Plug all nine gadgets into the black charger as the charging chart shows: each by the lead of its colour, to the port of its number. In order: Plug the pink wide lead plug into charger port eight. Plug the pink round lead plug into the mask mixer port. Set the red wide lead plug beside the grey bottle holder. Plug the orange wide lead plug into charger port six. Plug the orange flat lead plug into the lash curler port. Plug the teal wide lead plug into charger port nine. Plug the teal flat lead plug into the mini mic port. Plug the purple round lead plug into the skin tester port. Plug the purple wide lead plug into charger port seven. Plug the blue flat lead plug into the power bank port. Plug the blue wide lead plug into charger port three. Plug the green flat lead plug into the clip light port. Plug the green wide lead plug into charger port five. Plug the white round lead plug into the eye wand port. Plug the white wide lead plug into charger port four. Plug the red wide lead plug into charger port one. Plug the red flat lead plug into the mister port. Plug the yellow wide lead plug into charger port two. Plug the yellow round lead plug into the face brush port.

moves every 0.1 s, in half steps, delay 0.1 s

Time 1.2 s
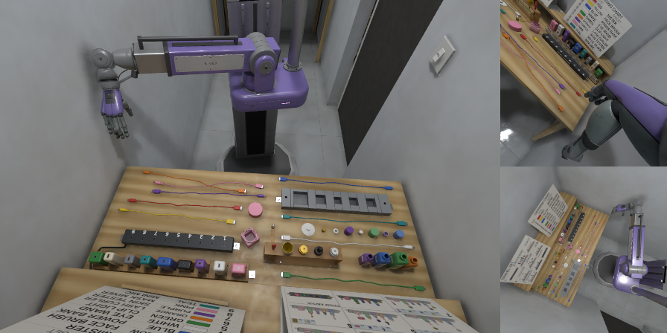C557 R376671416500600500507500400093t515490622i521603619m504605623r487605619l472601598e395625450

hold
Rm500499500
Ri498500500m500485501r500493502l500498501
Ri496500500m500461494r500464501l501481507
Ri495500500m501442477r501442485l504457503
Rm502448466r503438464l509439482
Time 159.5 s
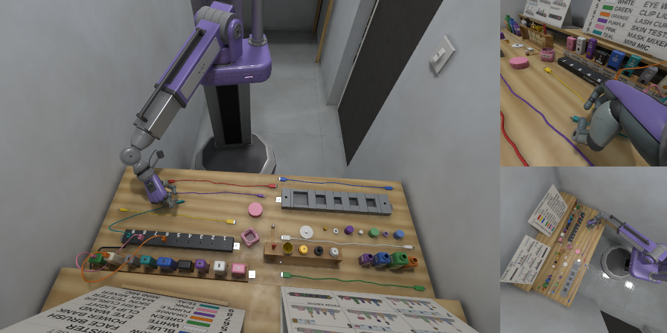C557 R421715357546588512525500403005t517530603i518564604m506536586r491531578l481532570e400665398

hold
hold
hold
R502508494501500498500
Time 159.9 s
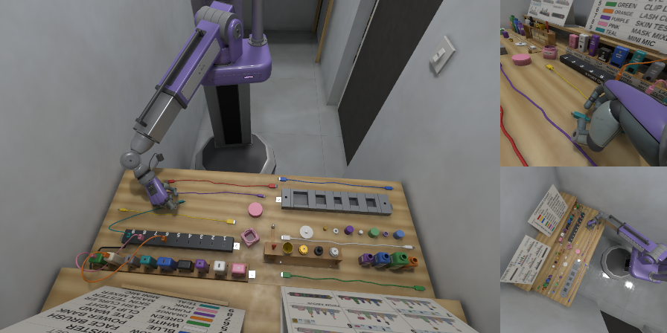C557 R421718357546588513527500404006t517530604i518566605m506537586r491531578l481532571e400668397

R502518488
R501522490
R501522498
R501518503
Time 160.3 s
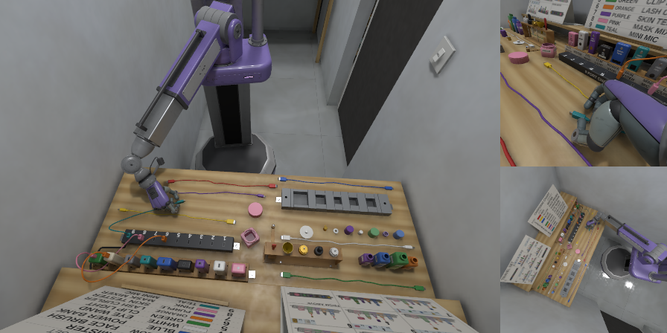C557 R421721356547587513527500404007t517529604i518566605m506537586r491531578l481532571e399671395

R499512502
R500504500
hold
Rt500502500i500499500
Rt500505500i501496500
hold
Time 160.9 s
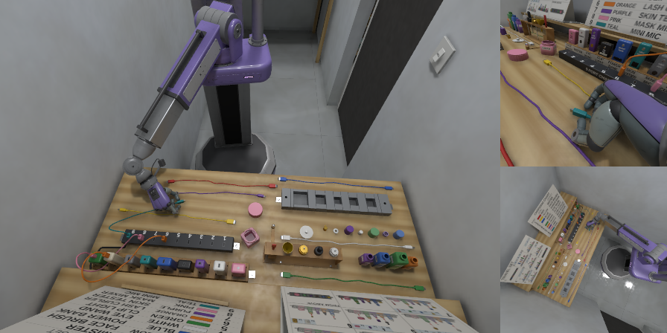C557 R422724356547587513527500404006t518529604i518566605m506537586r491531578l481532571e399673395

Ri501496500
Ri500495499
Rt499502500i500495499
Rt499502500i500495499
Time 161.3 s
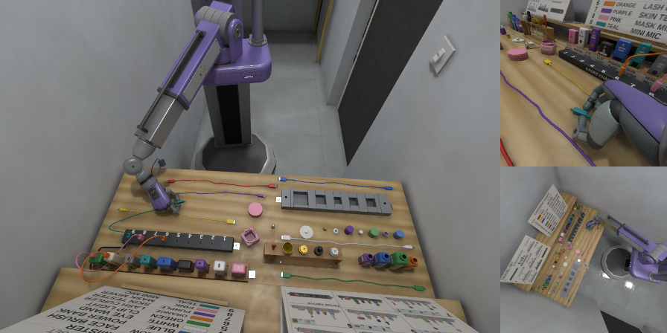C557 R422724356547587513527500404000t518534604i519561604m506537586r491531578l481532571e399673395

Rt500503500i501495499
Rt499501500i500499500
Rt500502499i501497498m500499499r500500498l501500499
Rt500505497i501495496m500498496r500499496l502499496
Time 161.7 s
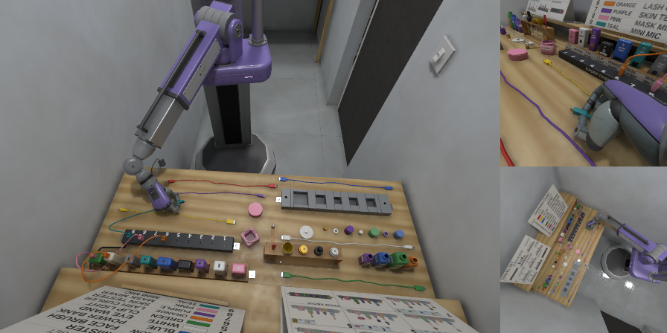C557 R422724356547587513527500404000t518535604i519556604m506537586r491531578l481532571e399673395

hold
Rt500503499i501496498m500498496r500499496l502499496
Rt500501500i501497499m500498496r500499496l501500496
Rm500498496r500499496
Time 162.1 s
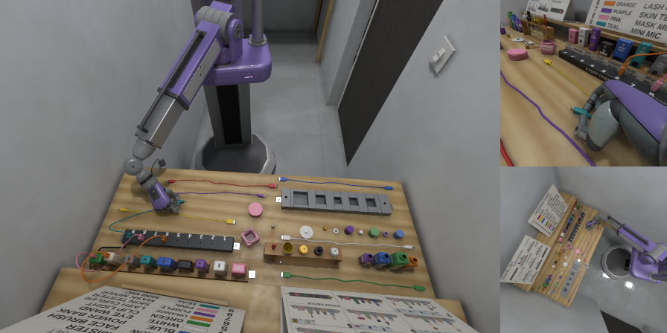C557 R422724356547587513527500404000t518537603i519556603m507535583r492530575l483531566e399673395

Rt499502499m500499496r500499496
Rr500500497
R500498500i500495497
R499486497t500505497i501493496m500500498r500500497l501500499
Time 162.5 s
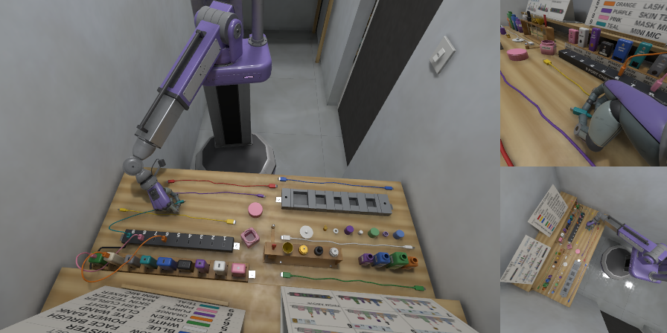C557 R422724356547587513527500404000t518537604i520557604m507533578r492529571l483531563e399673395

R497468495499500502500m500499496r500499496l501500497
R496444492494496506500t501506497m500499496r500499496l501500497
R496426486488490511500m500499496r500499496l501500497
R492410479479482520500
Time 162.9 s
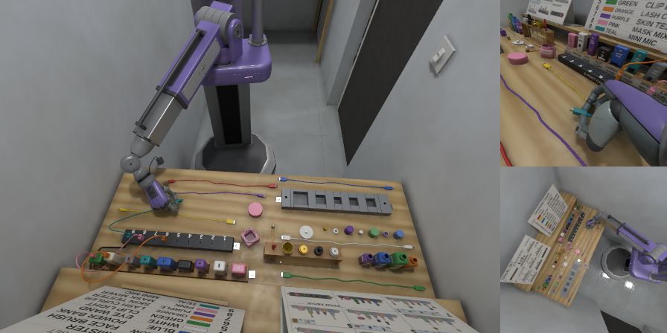C557 R421720355546588513528500404000t518537604i520556604m507533575r492529569l483531561e400667394

R489400471467474529500t501507496i501492495m500500497r500500497l500500498
R488404466463468534500t501506496r500500497
R489416465463468534500t501508495
R485428461461468534500t501509494i500491493m500500499r500501498
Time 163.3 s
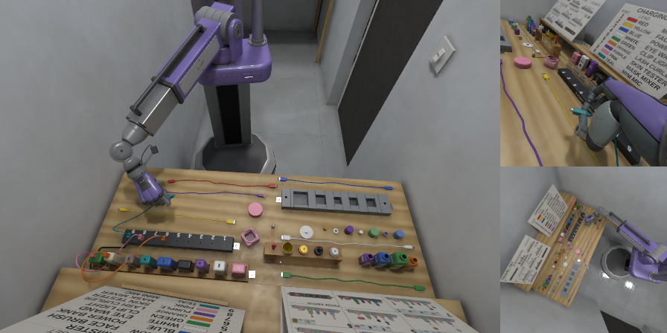C557 R418700349529596501543488411000t518537604i521556604m507532572r492528566l483531558e401649392

R483436456461468534500t502511494i500489493r500501498
R480444453461468534500t502512493i501488492
R478450451461468534500t502513492i503488492
R476458446461470534500t502513491
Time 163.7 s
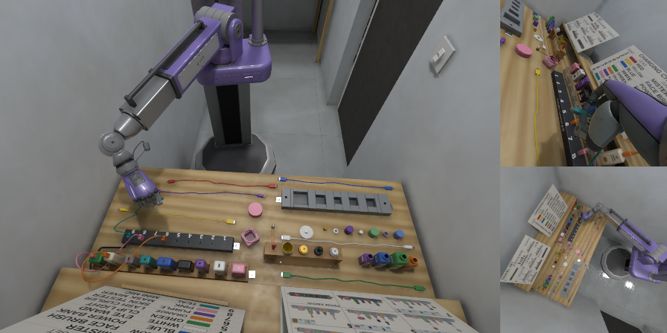C557 R414684337504597474570479432000t518537604i519555603m507532570r492529564l483531557e402638389

R473466441463470534500
R471472436463468534500
R467482428461468535500
R461496420461470534500
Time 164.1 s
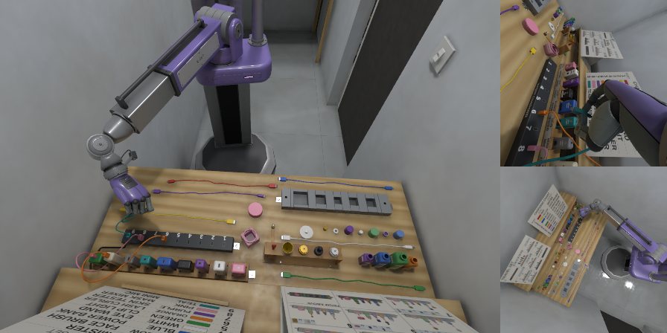C557 R408676325491587451587483453000t518538604i519555603m507532570r492529564l483531557e398634381

R459512413464472532500
R458532410470478526500
R460550417479484518500
R470560437489492509500
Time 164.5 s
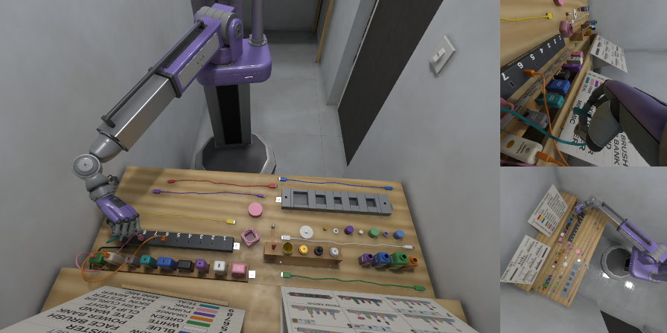C557 R399678304486565426598497479000t518538604i519555603m507532570r492529564l483531557e390640366

R484556465
R494542485
R499526497t501511493i502490493
R499514502t501507495i502493496m500500499l501500500
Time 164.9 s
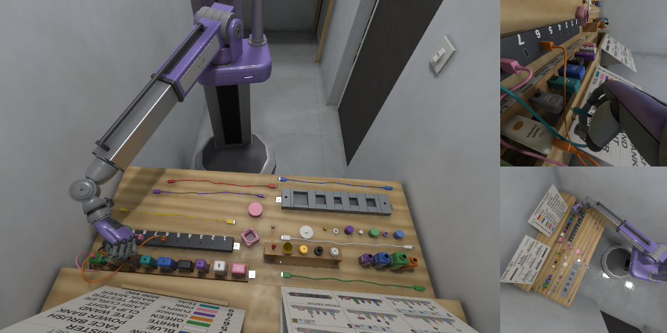C557 R395689293487561422598499482000t518538604i519555603m507532570r492529564l483531557e385652357

Rt500505496i501495497
Ri500494497
R501496503
hold
